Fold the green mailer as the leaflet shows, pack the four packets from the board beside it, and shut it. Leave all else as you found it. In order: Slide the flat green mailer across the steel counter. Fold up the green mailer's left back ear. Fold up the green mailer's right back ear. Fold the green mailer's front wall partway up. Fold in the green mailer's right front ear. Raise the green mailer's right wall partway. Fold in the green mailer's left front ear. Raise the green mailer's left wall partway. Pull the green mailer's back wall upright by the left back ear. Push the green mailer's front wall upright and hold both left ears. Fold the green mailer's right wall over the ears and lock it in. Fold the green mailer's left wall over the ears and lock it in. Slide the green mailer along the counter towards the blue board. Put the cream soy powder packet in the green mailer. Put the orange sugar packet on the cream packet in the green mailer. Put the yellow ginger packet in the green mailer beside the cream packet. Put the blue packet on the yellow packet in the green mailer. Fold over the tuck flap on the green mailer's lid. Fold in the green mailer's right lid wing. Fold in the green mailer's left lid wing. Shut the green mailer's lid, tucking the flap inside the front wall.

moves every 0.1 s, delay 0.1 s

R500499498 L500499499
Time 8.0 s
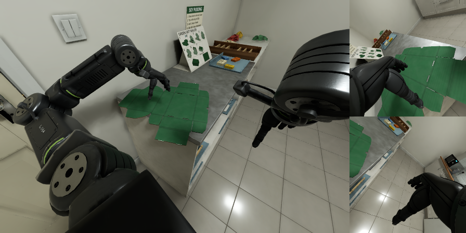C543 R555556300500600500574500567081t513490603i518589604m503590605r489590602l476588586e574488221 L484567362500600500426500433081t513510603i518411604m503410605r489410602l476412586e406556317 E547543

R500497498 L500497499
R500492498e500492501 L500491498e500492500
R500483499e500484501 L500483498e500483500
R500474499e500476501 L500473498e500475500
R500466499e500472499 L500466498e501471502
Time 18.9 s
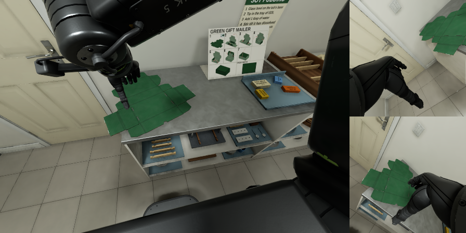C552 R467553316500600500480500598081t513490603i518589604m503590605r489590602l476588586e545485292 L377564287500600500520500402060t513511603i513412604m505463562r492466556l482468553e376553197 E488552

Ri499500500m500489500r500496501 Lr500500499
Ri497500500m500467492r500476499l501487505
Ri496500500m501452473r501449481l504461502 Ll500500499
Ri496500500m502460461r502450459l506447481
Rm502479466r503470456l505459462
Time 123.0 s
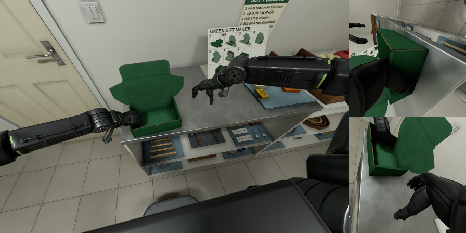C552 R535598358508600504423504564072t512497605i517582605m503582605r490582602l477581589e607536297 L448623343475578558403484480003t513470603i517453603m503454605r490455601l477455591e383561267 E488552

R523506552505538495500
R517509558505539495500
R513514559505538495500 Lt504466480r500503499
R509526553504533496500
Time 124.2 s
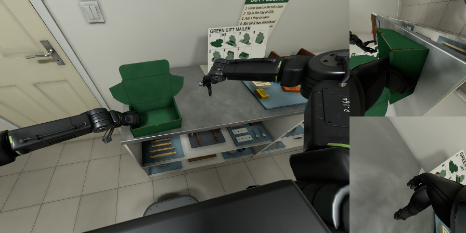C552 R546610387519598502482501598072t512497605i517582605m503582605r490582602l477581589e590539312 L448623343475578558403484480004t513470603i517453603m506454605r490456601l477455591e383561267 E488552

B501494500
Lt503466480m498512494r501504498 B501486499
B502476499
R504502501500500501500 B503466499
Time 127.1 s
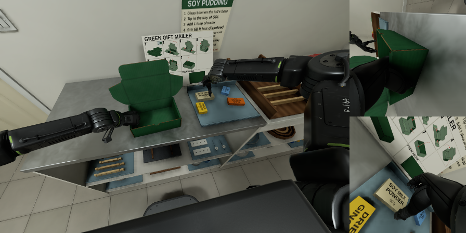C552 R546610387518598502482501598072t512497605i517582605m503582605r490582602l477581589e591539312 L448623343475578558403484480003t512470603i517454603m501455605r490457601l477455591e384561267 E488552

L500499499t502465480m503511494r500503499
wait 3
R500500499 Lt502466481i500517492m504511493r501504498
R497507502501499501500 Lt500483493i500509497m502506497r501502499
R495515504501498501500 Lt500501500i501500500m499500500r500499500
R495523505 Li500499500m499499500l500499500
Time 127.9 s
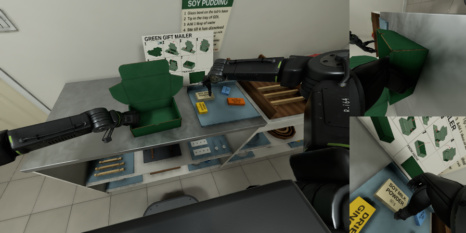C552 R545610387518598502482501598072t512497605i517582605m503582605r490582602l477581589e590539312 L448623343475578558403484480004t511470603i516453604m501455605r490457601l477455591e384561267 E488552

R497528503t500502500i500497500m500497500r500498500l500497501 L500500499t500501500i500498500m499498500r500498500l500498500
R498528501t500508500i500491500m500492500r500492500l500492503 Lt500501500i500498500m500498500r500497500l500497500
R500524499t500511500i500488500m500488500r500489500l500489502 L500498499499500499500t500502500i500497500m500497500r500496500l500496500
R500516498t500511500i500489500m500489500r500489500l500495501 L500487498495498495500t500508500i500488501m499490500r500491501l500491501
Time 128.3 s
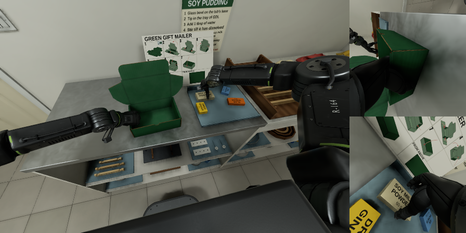C552 R544618389518598503480501598066t512500605i517578605m504579605r490580602l477577591e588543313 L448623343475578558403484480009t512473604i517451604m500453605r489455601l477453591e384561267 E488552

Rt500498500i500495500m500495500r500495500l500497499 L499475498491495489500t501514500i500482501m500487500r499487501l499484501
Rt500503500i500498500m500501500r499500500l500499499 L498465496488492485500m501486500r499484501l499486501
Rt501512500i500496500m500499500r500499500 L496460494486490482500t501507500i501493500m501490500r500488500l500489500
Rt501521499i500493500m500498500r500498500 L494459491486489482500i501500500m503494500r501492500l500494500
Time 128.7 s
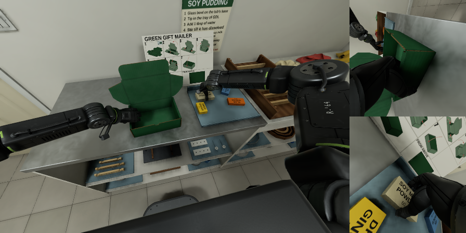C552 R544622389517598503480500598056t512503605i517571605m503572605r489572602l477570591e587546314 L447616342481585549403492476037t513486604i517434605m501439605r488439602l477437592e382556266 E488552

Ri500492500m500496500 L491459488487487482500
Rt501519498i500490499m500494499l499498500 L489462483488485482500i500501500
L486464479490483483500
L482468472492482483500
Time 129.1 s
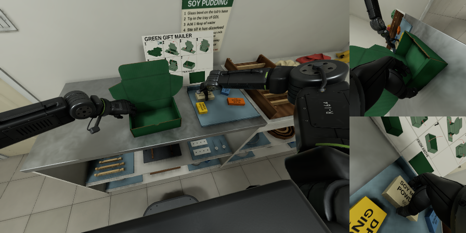C552 R544622389517598503480500598053t513506605i517571605m503572605r489572602l477568591e587546314 L445605338492593535408506462040t513487604i518435605m503435605r490434602l477433592e378551259 E488552

L478472465495481483500
L473479455498480483500
L470486450501481484500
L477492459502486489500
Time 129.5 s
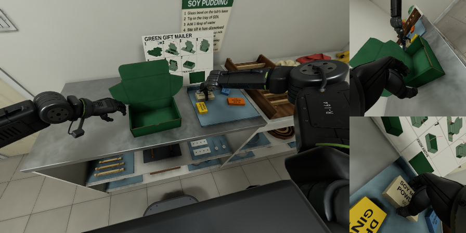C552 R544622389517598503480500598053t513506605i517571605m503571605r489572602l477567591e587546314 L438596327503596529420520444040t513487604i518435605m503435605r490434602l477433592e372550241 E488552

hold
hold
L499500497500499499500
hold
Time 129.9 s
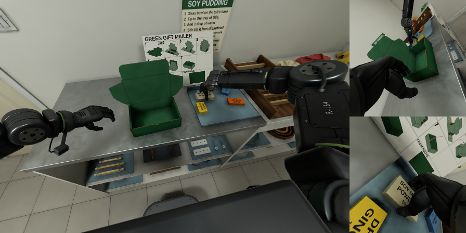C552 R544622389517598503480500598053t513506605i517571605m503571605r489571602l477567591e587546314 L434595319507595532427526437040t513487604i518435605m503435605r490434602l477433592e370550232 E488552

hold
R500484497500498500500
R499469493500494501500e510482493
R497454485500485501500
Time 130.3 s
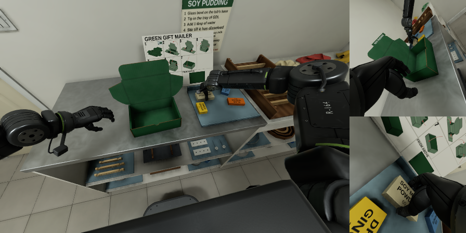C552 R544621389517598503479500598053t513506605i517571605m503571605r489571602l477567591e589544313 L434595319507595531427527437040t513487604i518435605m503435605r490434602l477433592e370550231 E488552

R495450475500475500500 L501499498
R494455467500467500500
R493464463500462500500
R491474463500461500500
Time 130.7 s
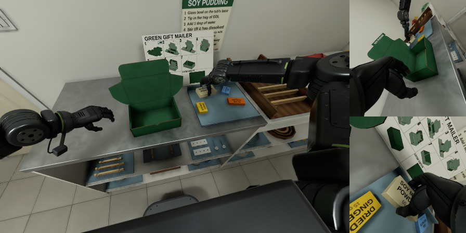C552 R542606382516598508456500590053t513506605i518571605m503571605r489571602l477567591e598537307 L434595319507595531427527437040t513487604i518435605m503435605r490434602l477433592e370550231 E488552

R487481463500460501500e521494481
R479484463500460501500
R469486463500460501500
R456487463500460501500
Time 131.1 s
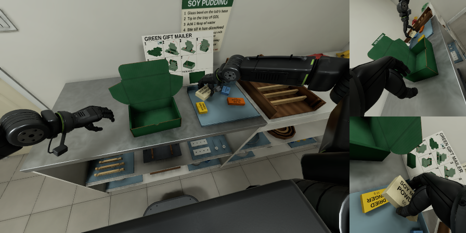C552 R539601372512598513427500568053t513506605i518571605m503571605r489571602l477567591e603536302 L434595319507595531427527437040t513487604i518435605m503435605r490434602l477433592e370550231 E488552

R443488463500461500500
R431490466500463500500e472497523
R423491468500466500500e461497530
R418494472499469501500e453498533
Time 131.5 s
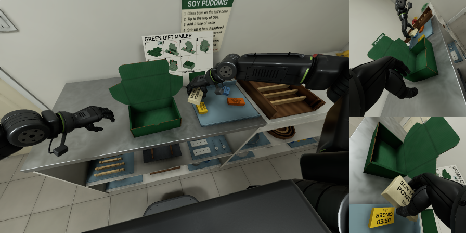C552 R523598362506598517406500533053t513506605i518571605m503571605r489571602l477567591e600536304 L434595319507595531427527437040t513487604i518435605m503435605r490434602l477433592e370550231 E488552

R416495474499472501500e445499534
R415497476499474501500e439503533
R414499478500476501500e435506530
R414504478500477501500e430511527
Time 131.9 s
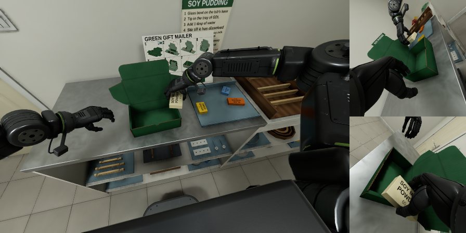C552 R498596355501598517400501502053t513506605i518571605m503571605r489571602l477567591e585535314 L434595319507595531427526437040t513487604i518435605m503435605r490434602l477433592e370550231 E488552

R417512479500478501500t499519498e429516522
R431530481500483501500
R448549485500488501500
R469561490
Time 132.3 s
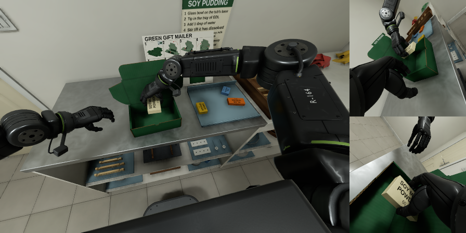C552 R471601348497599516403501477053t512506605i518571605m503571605r489572602l477567591e560541323 L434595319507595531427527437040t513487604i518435605m503435605r490434602l477433592e371550231 E488552

R484564494
R494555496e486532500
R498543497t500514499i500493500m500496500
R500527498t500505500i500497500m500499500r500499500
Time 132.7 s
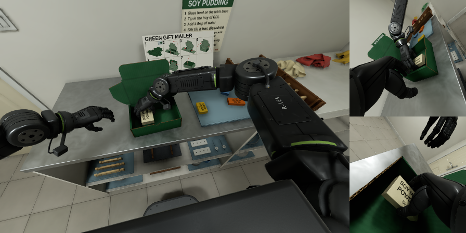C552 R465619347496599516404500474053t512506605i518571605m503571605r489572602l477567591e554552324 L434595319507595531427527437040t513487604i518435605m503435605r490434602l477433592e371550231 E488552

Rt500499500i500501500m500501500r500501500l500501500
Rt500499500i500501500m500501500r500502500l500502500
Rt500499500i500502500m500502500r500502500l500503500
Rt500498500i500502500m500503500r500503500l500503500
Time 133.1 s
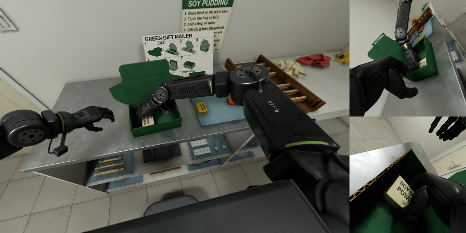C552 R465625347496599516404500474057t512504604i518573605m503573605r489573602l477569591e554554323 L434595319507595531427527437040t513487604i518435605m503435605r490434602l477433592e371550231 E488552

Rt500495500i500506500m500506500r500506500l500506500
Rt500494500i500507500m500507500r500507500l500509499
Rt500496500l501508498
hold
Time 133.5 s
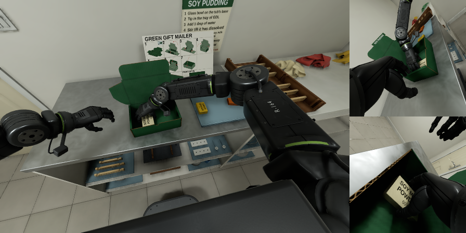C552 R465625347496599517404500474068t512499604i518579605m503579605r489579603l476577591e553554324 L434595319507595531427527437040t513487604i518435605m503435605r490434602l477433592e371550231 E488552

Rl500503499
hold
hold
hold
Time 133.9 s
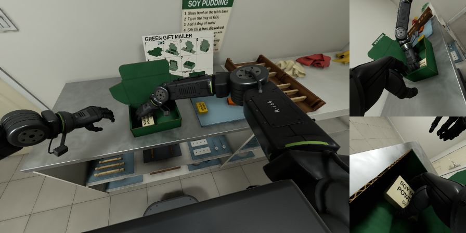C552 R465625347496599517404500474070t512498604i518580605m503581605r489581602l477581590e553554324 L434595319507595531427527437040t513487604i518435605m503435605r490434602l477433592e371550231 E488552

hold
R502499499
R503499499
hold
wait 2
